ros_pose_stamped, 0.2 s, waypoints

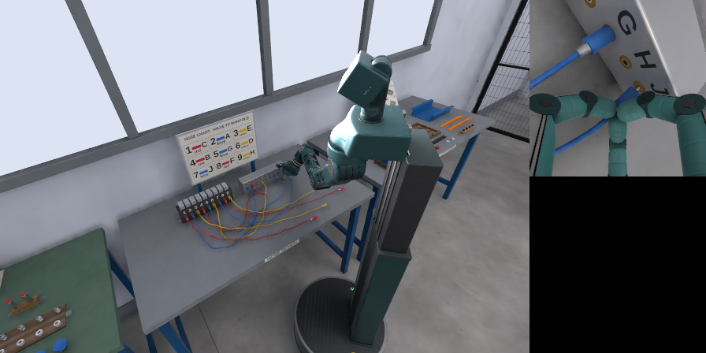R 385 -502 45, 44 -43 -79, -33 -89 31, 4, tips 0 -11 138, 7 4 134, -10 6 138. Base. Camera 143 743 1030, 23 -75 -62, -97 -23 -8
pose: {position: {x: 0.3846, y: -0.5023, z: 0.0448}, orientation: {x: 0.938, y: -0.119, z: 0.259, w: 0.197}}
gripper: {position: 0.0039}
thumb: {thumb_x: 0.0000, thumb_y: -0.0106, thumb_z: 0.1376}
index: {index_x: 0.0075, index_y: 0.0043, index_z: 0.1336}
middle: {middle_x: -0.0099, middle_y: 0.0057, middle_z: 0.1379}
base: {forward: 0.0000, left: 0.0000, turn_left: 0.000}

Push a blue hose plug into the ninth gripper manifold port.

pose: {position: {x: 0.3883, y: -0.5059, z: 0.0462}, orientation: {x: 0.938, y: -0.120, z: 0.259, w: 0.195}}
gripper: {position: 0.0000}
thumb: {thumb_x: 0.0000, thumb_y: -0.0056, thumb_z: 0.1337}
index: {index_x: 0.0070, index_y: 0.0043, index_z: 0.1341}
middle: {middle_x: -0.0034, middle_y: 0.0022, middle_z: 0.1333}
base: {forward: 0.0001, left: 0.0000, turn_left: 0.000}
